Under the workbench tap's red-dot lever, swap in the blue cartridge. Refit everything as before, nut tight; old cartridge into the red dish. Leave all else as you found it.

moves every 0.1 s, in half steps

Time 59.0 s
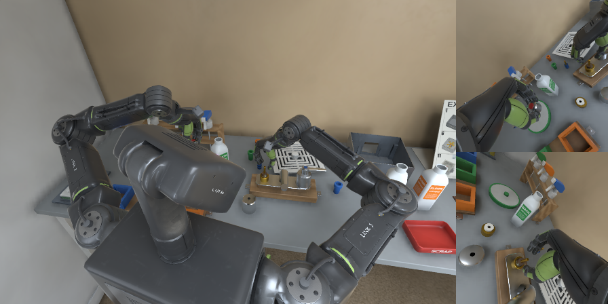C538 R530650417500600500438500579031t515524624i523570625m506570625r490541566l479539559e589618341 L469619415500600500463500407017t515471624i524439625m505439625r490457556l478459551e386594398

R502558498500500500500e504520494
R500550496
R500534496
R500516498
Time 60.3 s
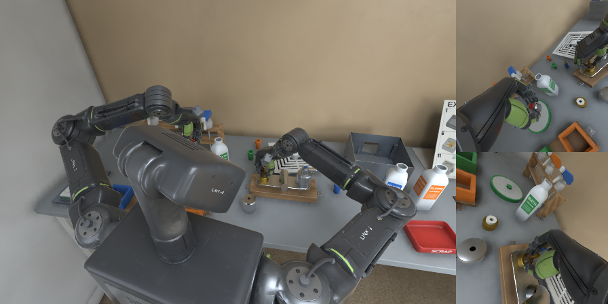C538 R530660417500600500438499579018t515531624i523562625m506565625r490541566l479539559e590622339 L468619415500600500463500407017t515472624i524440626m505439625r490457556l478459551e386594398

Rt500499500i500495500
Rt500501500i500499500m500499500
Rt501506498i499497498m500497499r500500499l500500499
Rt501509497i499496498m500496499r500500497l500500497
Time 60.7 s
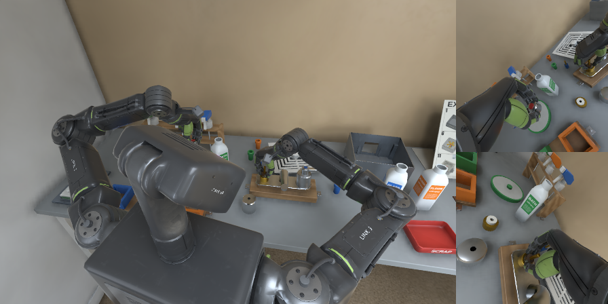C538 R530660417500600500438500579017t515531624i524561626m506565625r490541566l479539559e590623339 L468619415500600500463500407017t515472624i524440626m505439625r490457556l478459551e386594398

Rt501507498i499497499l501500497
Rt500507498i499495498m500497499r500500497
Rt500508498i499494498r500500497l501501498
Ri499493498m500496499l500500498
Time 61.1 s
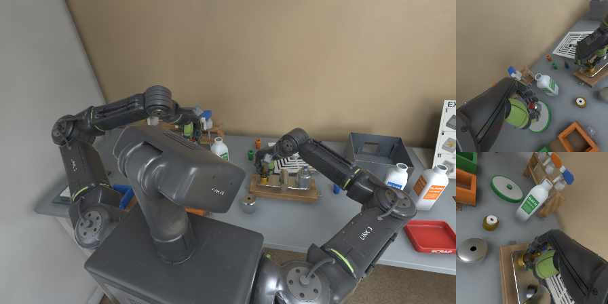C538 R530660417500600500438500579014t515534624i524562625m506563624r490540561l479540555e590623339 L468619415500600500463500407017t515472624i524440626m505439625r490457556l478459551e386594398

Rr500500497l500500498
Rl500500498
Rt501509498r500501497l500501498
hold
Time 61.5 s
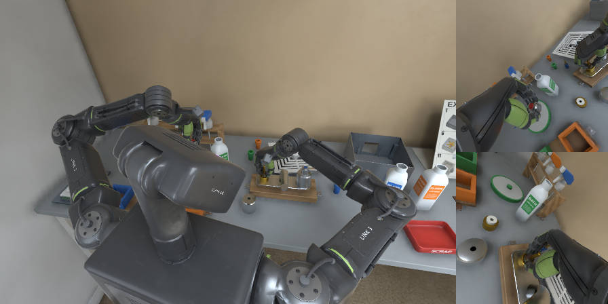C538 R530660417500600500438500579013t515534624i524561625m506563625r491541558l479540553e590623339 L468619415500600500463500407017t515472624i524440626m505439625r490457556l478459551e386594398

R500498498
R500486498r499501498l500501499
R502468498
R502442498500502500500
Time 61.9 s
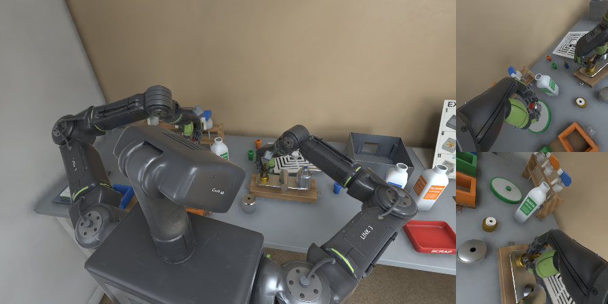C538 R530656417500600500439500579013t515534624i524561625m506563625r490542556l478541552e590621339 L469619415500600500463499407017t515472624i524440626m505439625r490457556l478459551e386594398

R504422496500506500500
R512410493500512500500
R525410486500516500500
R544424475500516500500e518460469
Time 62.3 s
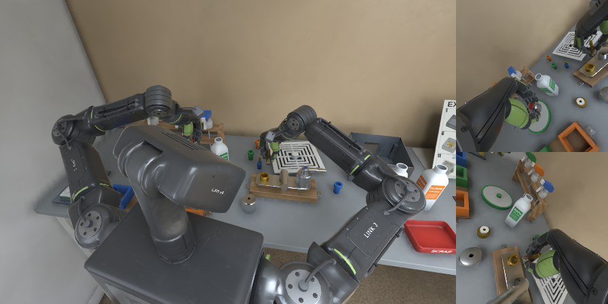C538 R534637415500600500446500584013t515534624i524561625m506563625r490542556l478541551e591613339 L468619415500600500463500407017t515472624i524440626m505439625r490457556l478459551e386594398

R560446466500514500500
R577472459500516500500
R587494455500516500500
R593510452498516500500
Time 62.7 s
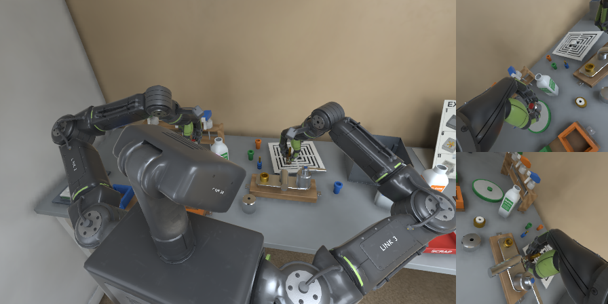C538 R551633406500600500456499590013t515534624i524561625m506563625r490542556l478541551e598611326 L469619415500600500463500407017t515472624i524440626m505439625r490457556l478459551e385594398

R593520450498516500500
R593524450500518500500e529514416
R591526450500518500500
R591524450500518498500
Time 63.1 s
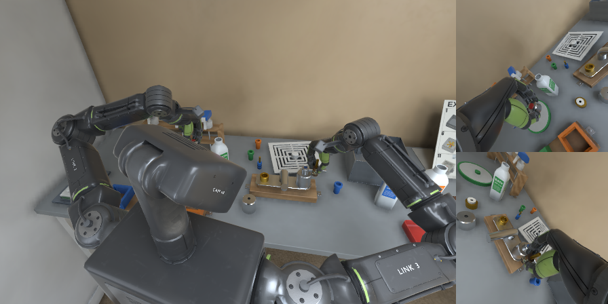C538 R569638397499600500467499594013t515534624i524561625m506563625r490542556l478541551e604614309 L469619415500600500463500407017t515472624i524440626m505439625r490457556l478459551e385594398

R591524452498516498500
R591524452498516500500
R591524452500518500500
R591524450500518500500
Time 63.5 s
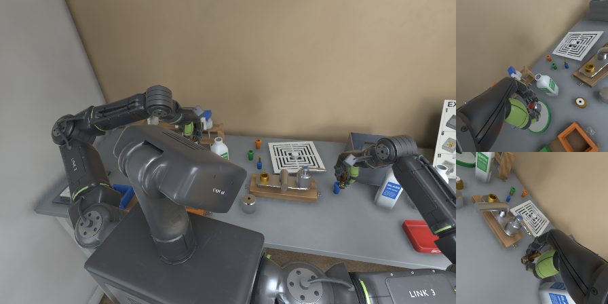C538 R592645385499600500481500598013t515534624i524561625m506563625r490542556l478541551e606618293 L469619415500600500463500407017t515472624i524440626m505439625r490457556l478459551e386594398

R591524450500518500500
R589524451500516498500 Lt502484496i498511496
R589524451498516498500
R591524450498518500500
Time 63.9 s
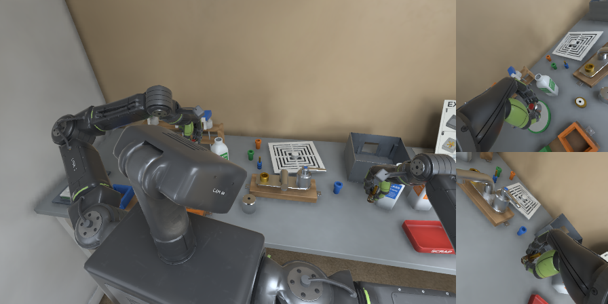C538 R611650375500600500494500600013t515534624i524561625m506563625r490542556l478541551e605619280 L469619415500600500463500407017t515473624i524440625m505440625r490457556l478459551e386594398

R591524450500518500500
R591524452500518498500
R589524453500518498500
R589524451500516500500
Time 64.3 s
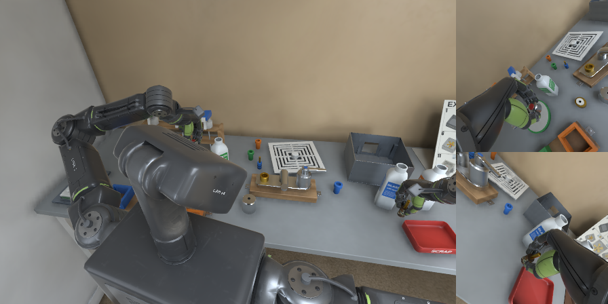C538 R632656364499600500508500600013t515534624i524561625m506563625r490542556l478541551e603619273 L469619415500600500463500407017t515473624i524441625m505440625r490457556l478459551e386594398

R587524451500516500500
R581520455500516498500
R568518462500514498500i499495498r500501499l500501499
R550512473498510498500
